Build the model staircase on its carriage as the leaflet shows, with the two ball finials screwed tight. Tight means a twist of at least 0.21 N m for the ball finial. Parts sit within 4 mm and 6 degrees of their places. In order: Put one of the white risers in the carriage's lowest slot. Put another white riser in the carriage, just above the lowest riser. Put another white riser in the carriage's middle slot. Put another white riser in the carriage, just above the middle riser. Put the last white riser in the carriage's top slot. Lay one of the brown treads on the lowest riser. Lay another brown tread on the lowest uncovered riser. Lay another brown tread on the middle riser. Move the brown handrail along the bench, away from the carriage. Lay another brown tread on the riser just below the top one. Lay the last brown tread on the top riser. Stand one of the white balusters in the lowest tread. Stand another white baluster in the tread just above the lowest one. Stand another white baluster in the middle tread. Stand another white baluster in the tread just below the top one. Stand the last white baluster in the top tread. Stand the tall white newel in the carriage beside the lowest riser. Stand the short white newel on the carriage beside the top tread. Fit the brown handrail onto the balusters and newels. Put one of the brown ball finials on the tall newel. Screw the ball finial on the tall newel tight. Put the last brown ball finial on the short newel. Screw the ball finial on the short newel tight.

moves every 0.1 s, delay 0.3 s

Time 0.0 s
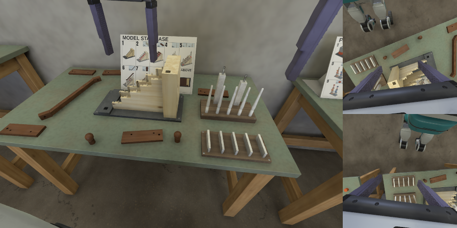C542 R564526300500600500406500534128e594472232 L472539357500600500406500534128e420488306 E520543

hold
R500502494500504500500 L505501503500494500500
R500505484500510500500 L514503509500485500500
R500509471500518500500e518504480 L522504514500477501500
R500512460500526500500e528512476 L527505517500471501500
R500514454500531500500e529515472 L529507517500468501500
R499515451500532501500e526515470 L529508516500467501460
R499515450499532501500e526518473 L528508516501467501460
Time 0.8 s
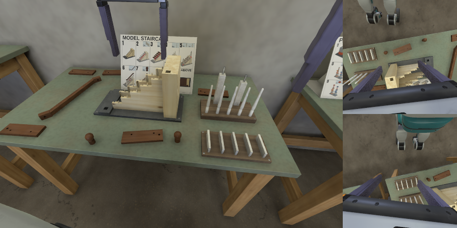C542 R563529290500600500415500553128e598473227 L479541361499600500400499508128e427488308 E520543

R499515450499532500500e525522477 L528509514501467500460
R500515452499532500500e524525480 L527511512501467500460
R500515454499532501500e522527481 L527513510501468501462
R503515458499532501500e519526481 L526514508501468501500
R506515464498532501500e516525482 L526516506501467500500
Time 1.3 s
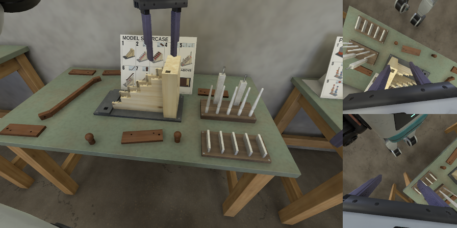C542 R563538264501600501460499592128e613482211 L495545369498600498415498448058e449492312 E520543

R509514471498532501500e515526485 L524518504502467500500
R513515479499532500500e513526486 L523520502501467501500
R517515487499532500500e510523484 L523521499501467501500
R521515494499532500500 L522524496501468501500
R524515501499532500500 L520525494502468500500
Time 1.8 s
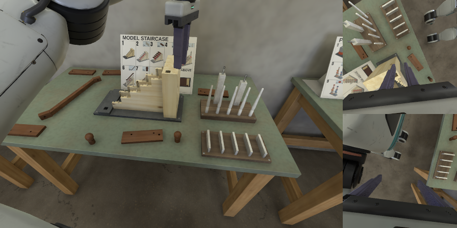C542 R566546244500600501520499598128e623497201 L509554372497600499462498408030e468502313 E520543

R527515508499532500500 L520527491502467500500e491500504
R531515516500531500500 L519528488501467500500e491503504
R535515523500531499500 L519531486501467499500
R537515528500532499500 L518532483501467499500
R538515530500532499500 L516533481501467499500
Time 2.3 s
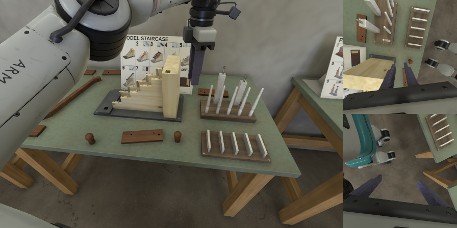C542 R579554244499600500573501568128e628510193 L520568369497600499523500403030e474508313 E520543

R539515531501531499500 L516535479501467499500e494505505
R539515532501531499500 L515536477501467499500
R538514532501532499500e500495509 L515537475500467499500
R538514531501531499500 L515537475500466499500
R532512526501526498500 L514536476500469499500e503511502
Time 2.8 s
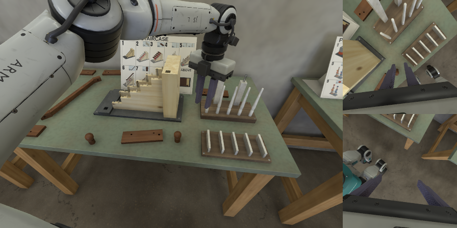C542 R600563259499600499599501514128e630517194 L530587358498600500575501434030e471510315 E520543

R524509520501519499500 L511531479500475499500e502511502
R514504513501511499500 L507525486500483499500e503508501
L503520493500491500500e503509501
L501513498e502506500
Le501501499
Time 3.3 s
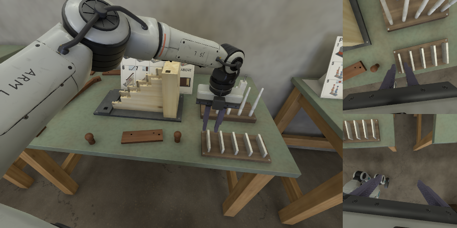C542 R616569272499600499594501467128e630514199 L537605346500600500598500483030e472514315 E520543

L500500500
hold
hold
hold
hold
hold
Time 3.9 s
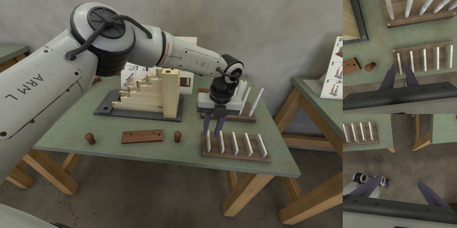C542 R617569273500600500594500466128e630514200 L537610345500600500599500487030e473517316 E520543

Le494510505
Le489518508
L500501500e489519507
Le492520506
Le492521505
Le493522504
Le494523503
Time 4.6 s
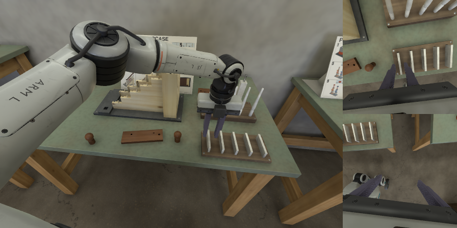C542 R617569273500600500594500466128e630514200 L537610345500600500599500487030e470522318 E520543

Re500500499 L500500500e496522502
Le496522500
Le498520499
hold
hold
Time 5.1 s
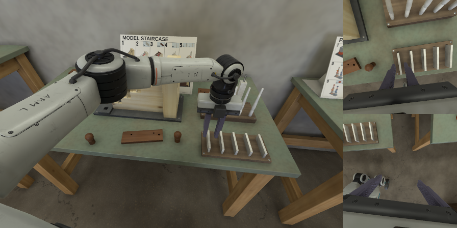C542 R617570273500600500594500466128e630514200 L537610345500600500599500487030e467535320 E520543

hold
hold
Re501506501
Re502510502
Re502510503
Re503512502
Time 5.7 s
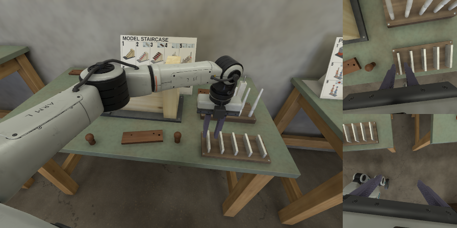C542 R617570273500600500594500466128e630514200 L537611345500600500599500487030e467540320 E520543

Re503513502
hold
Re502510502
Re502512504
hold
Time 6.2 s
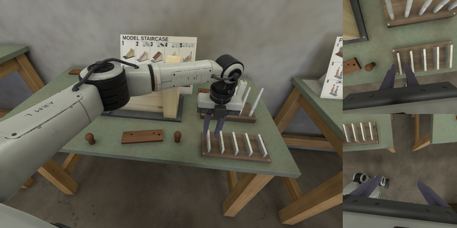C542 R617570273500600500594500466128e631519201 L537610345500600500599500487030e467540320 E520543

hold
hold
hold
L500506501
L500512501
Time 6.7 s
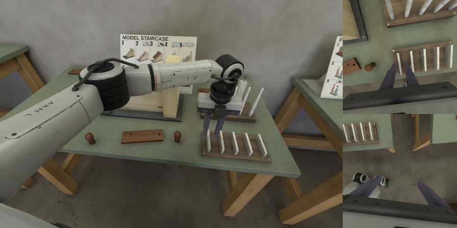C542 R617569273500600500594500466128e632523203 L537610345500600500599500487030e467540320 E520543

L499516500
L500517500
L500516501
L500514500501500500500
hold
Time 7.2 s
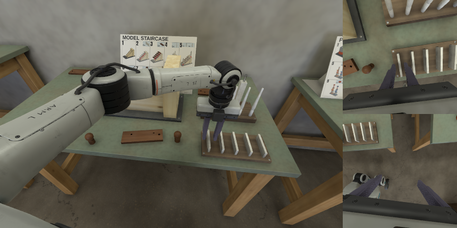C542 R617569273500600500594500466128e632523203 L537615345500600500599500487030e467542320 E520543

L500502500
hold
L499500500500500500470
hold
L500500500
hold
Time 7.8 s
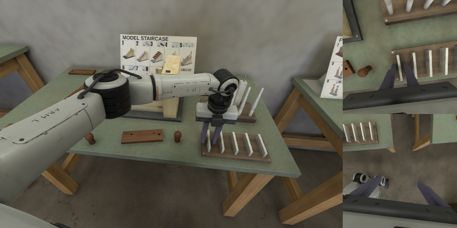C542 R617569273500600500594500466128e632523203 L537620345500600500599500487030e467545319 E520543

hold
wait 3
R504493498 L500491500
R510485495 L499480500
R517473491 L496466502500502500500
R521465489 L494457503499504500500
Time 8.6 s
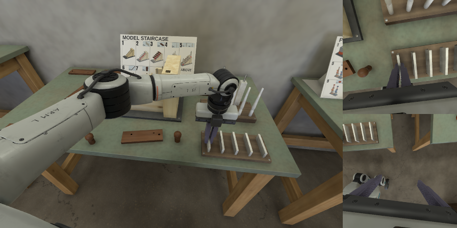C542 R617569273500600500594500466128e632523203 L537620345500600501599500487007e467545319 E520543

R520463492e498488500 L493454504499505500500
R517465496e496478501 L492455504500505500500
R513468502e493469503 L492453504500505500500
R503474517e492469515 L490445505500506500500
R493482531e490470526 L489439506500507500500
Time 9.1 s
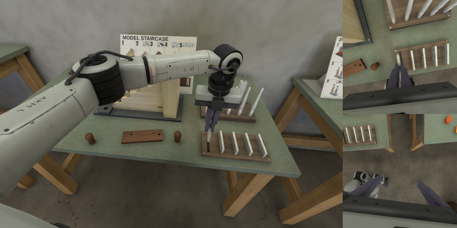C542 R626555269500600500594501466128e631520201 L535601346500600500598500483007e464536321 E520543

R489491529e491477523 L489438506500507500500
R492496519e494487514 L491444504500506501500
R496500509 L494457502500505501500
L496473502500503501500
L497488502500501500500e500490497
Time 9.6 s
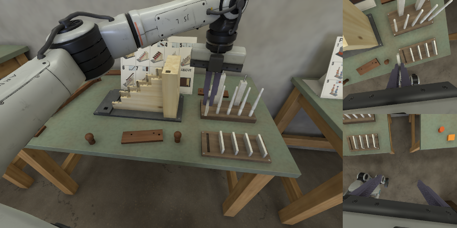C543 R626542278500600499594500466128e627504210 L529571349501600500596499471007e461520320 E520543

hold
hold
hold
hold
B500500505
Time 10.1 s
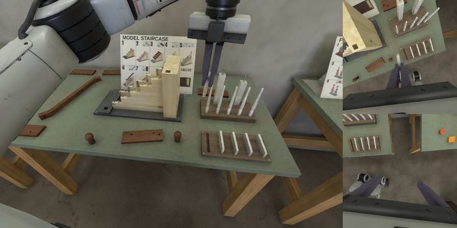C542 R625542281500600500594500466128e626503212 L527557350500600500594500466007e462512318 E520543

B500500513
B500500521
B500500529
B500500536
R499500501 L499500500 B500500544
B500500551
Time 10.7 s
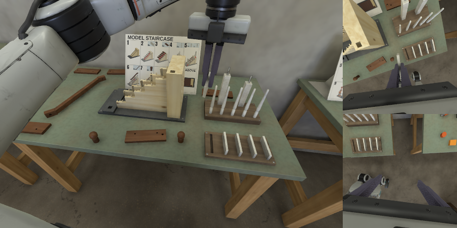C542 R625542281500600500594500466128e626503211 L527558350500600500594500466007e462512318 E520543

B500500557
L499500500 B500500562
B500500568
R500499501 B500500572
B500500576
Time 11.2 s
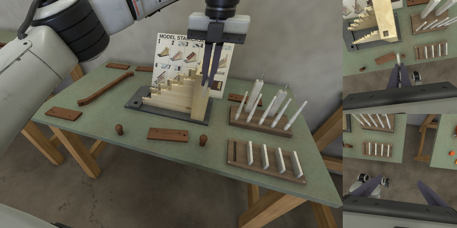C542 R625542281500600500594500466128e626503212 L527558350500600500594500466007e462512318 E520543

R499500500 B500500578
B500500580
B500500581
B500500581
B500500581
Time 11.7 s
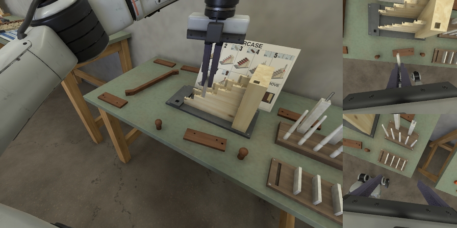C542 R625542281500600500594500466128e626503212 L527558350500600500594500466007e462512319 E520543

B500500579
B500500577
B500500574
B500500570
B500500565
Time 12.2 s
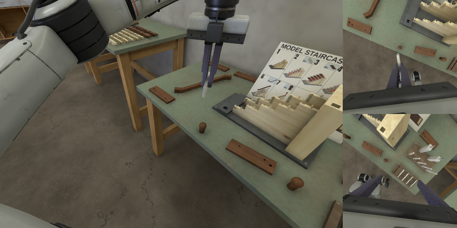C542 R625542281500600500594500466128e626503212 L527558350501600500594500466007e462512319 E520543

B500500559
B500500553
R501500499 B500500547
B500500540
L501500500 B500500533
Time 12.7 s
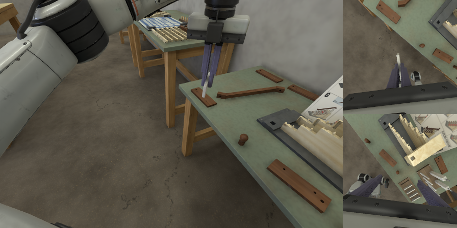C542 R625542281500600500594500466128e626503212 L527558350501600500594500466007e462512319 E520543

B500500525
B500500516
R501500499 L501500500 B500500508
B503500502
B511500500
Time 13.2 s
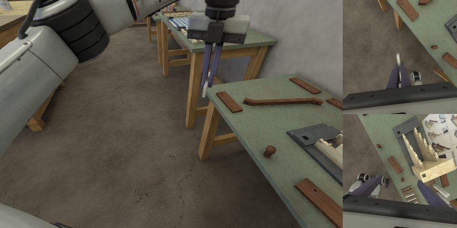C542 R625542281500600500594500466128e626503212 L527558350500600500594500466007e462512318 E520543

B522500500
B534500500
B543500500
B551500500
L500500500 B557500500
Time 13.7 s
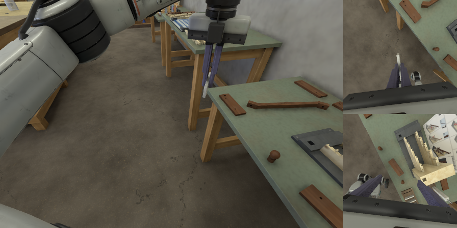C542 R625542281500600500594500466128e626503212 L527557350500600501594500466007e462512319 E520543

B562500500
B565500500
B566500500
B564500500
B561500500
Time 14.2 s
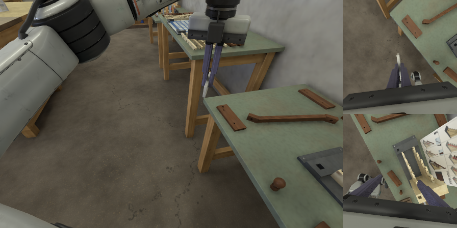C542 R625542281500600500594500466128e626503211 L527558350500600500594500466007e462512318 E520543

B556500500
B549500500
B540500500
B531500500
B521500500
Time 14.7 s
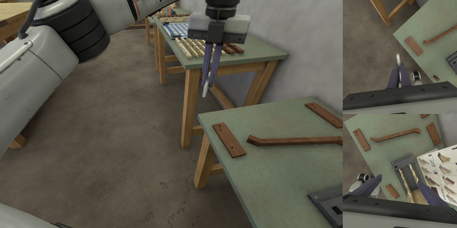C543 R625542281500600500594500466128e626503211 L527558350500600500594500466007e462512318 E520543

B510500500
B502500497
B499500489
B500500479
L501500500 B501500469
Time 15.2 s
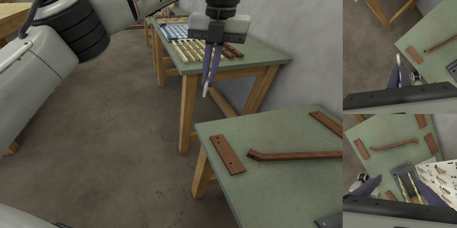C543 R625542281500600500594500466128e626503211 L527558350500600500594500466007e462512318 E520543

R501500499 L501500500 B502500461
B502500452
R500500499 L501500500 B502500445
B503500438
L501500500500501500500 B503500432
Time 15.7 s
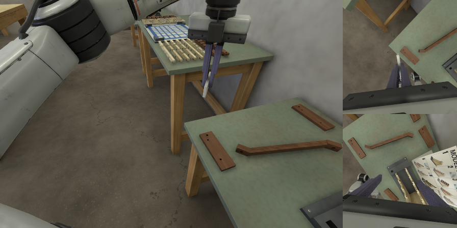C542 R625542281500600500594500466128e626503211 L527558350500600500594500466007e463512318 E520543

R501500499 L501500500 B502500427
B502500424
R500500499500501500500 B503500422
L500500500 B503500421
B502499421
